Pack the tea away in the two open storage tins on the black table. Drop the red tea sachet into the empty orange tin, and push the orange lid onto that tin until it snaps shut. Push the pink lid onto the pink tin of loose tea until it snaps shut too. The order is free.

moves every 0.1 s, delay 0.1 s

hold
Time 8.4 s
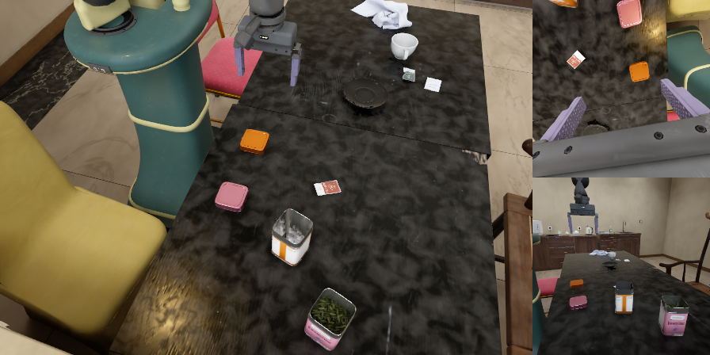C553 R500638423500600500404500528110e443535454

R500499500
hold
Re498504502
Re496507503
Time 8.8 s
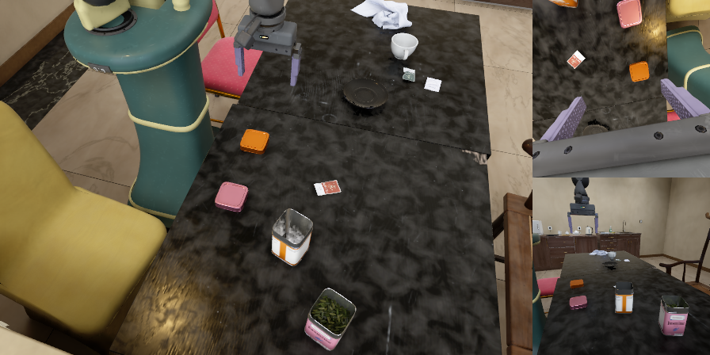C553 R500638423500600500404500528110e443535454

Re495508503
Re495508503
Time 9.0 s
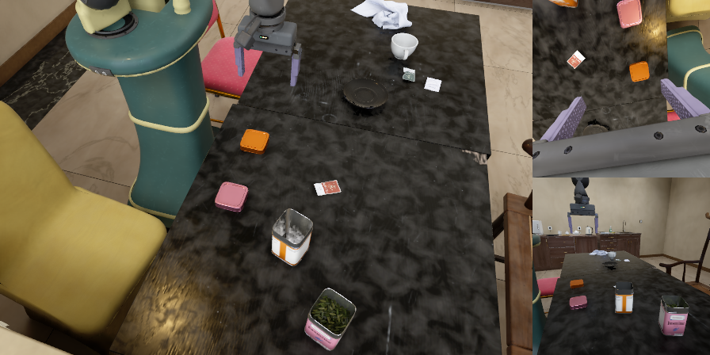C553 R500638423500600500404500528110e442537455

R500499500e495510503
Re494512504
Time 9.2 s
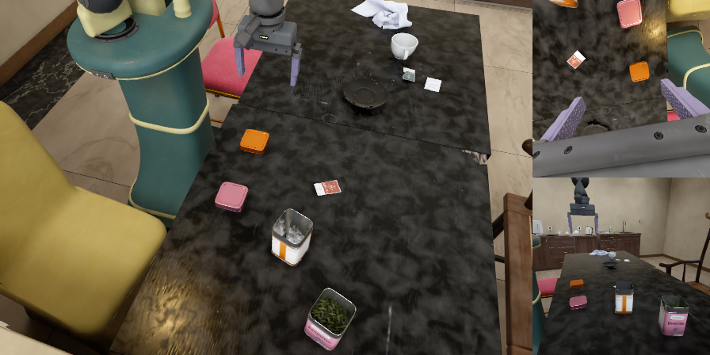C553 R500638423500600500404500528110e441539456

Re493514504
Re493515504
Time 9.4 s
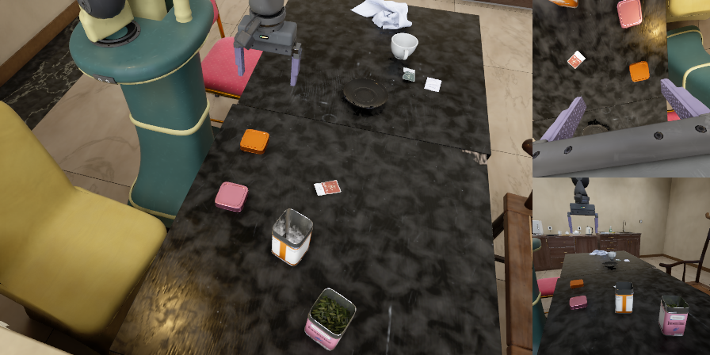C553 R500638423500600500404500528110e440541456

Re494515504
Re494515504
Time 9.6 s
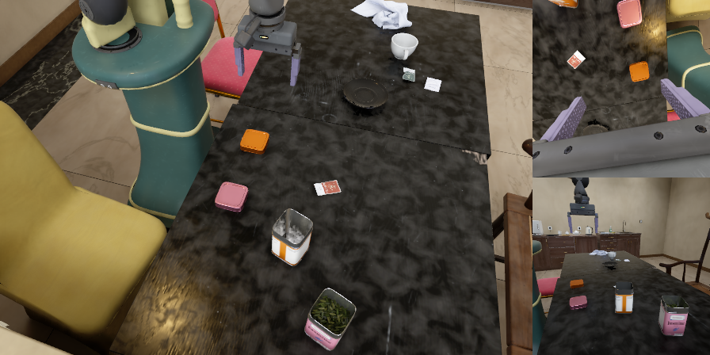C553 R500638423500600500404500528110e438544457

Re495516504
Re495517504
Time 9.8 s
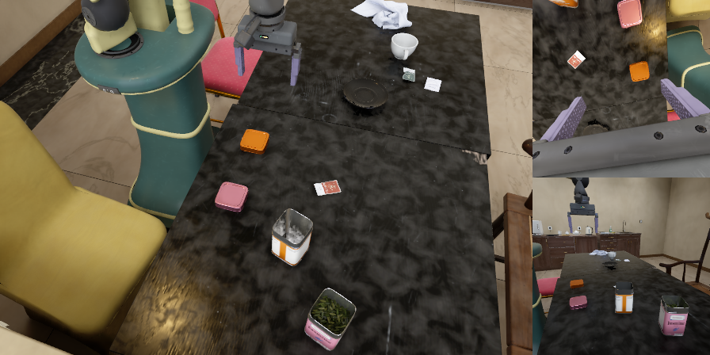C553 R500638423500600500404500528110e437548458

Re495517504
Re495517503
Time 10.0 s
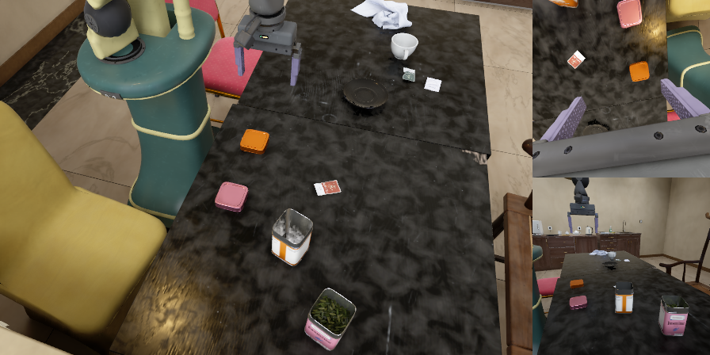C553 R500638423500600500404500528110e436551459

Re496517503
Re496518503
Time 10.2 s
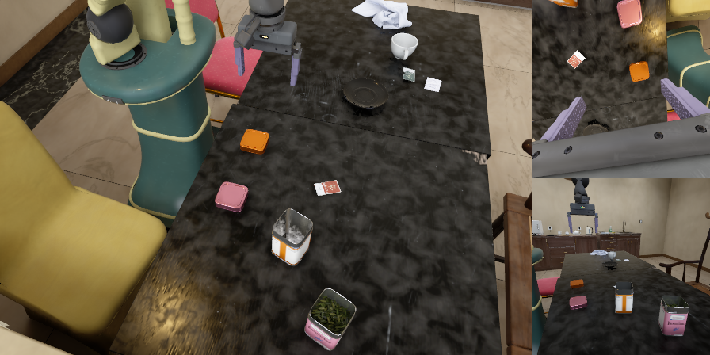C553 R500638423500600500404500528110e435555460

R500500500e497518503
Re498516502
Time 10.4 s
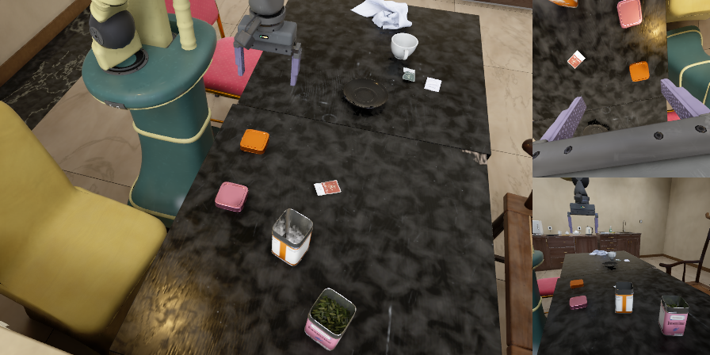C553 R500638423500600500404500528110e434559461

Re498512501
Re499509500
